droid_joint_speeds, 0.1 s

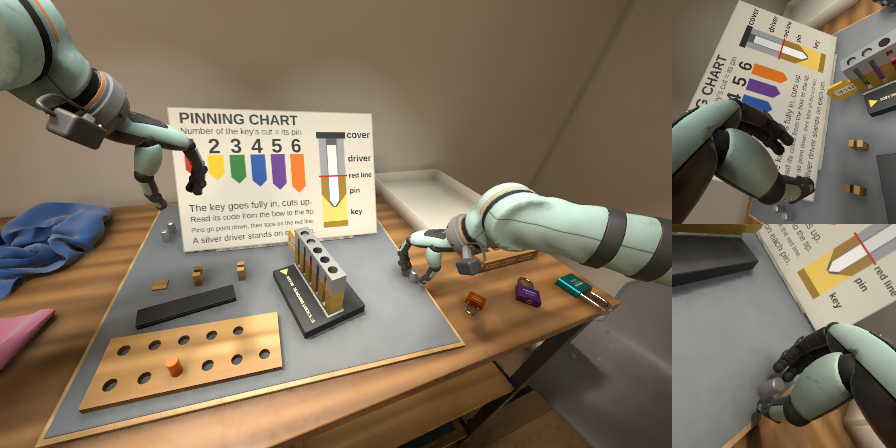R joints 92 97 -70 117 103 -58 40, 555 -293 36, 0 0 -100, 92 39 0, 28, tips 12 19 104, 17 60 105, 3 59 105. L joints 110 57 -52 91 115 -96 46, 608 84 196, 7 4 -100, -73 68 -2, 36, tips 13 -15 105, 18 -64 105, 3 -64 106. Torso joints 112. Base. Head -16 17. Camera 255 -26 378, 78 -26 -56, -26 -96 8

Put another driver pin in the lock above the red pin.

[0.00, 0.02, 0.00, 0.00, 0.02, 0.01, -0.03, 0.65, 0.000, 0.000, 0.000, 0.000, 0.000, 0.000, 0.000, 0.000, 0.000, 0.00, 0.00, 0.00, 0.00, 0.00, 0.00, 0.00, 0.55, 0.000, 0.000, 0.000, 0.000, 0.000, 0.000, 0.000, 0.000, 0.000, 0.000, 0.000, 0.000, 0.00, 0.00, 0.00]
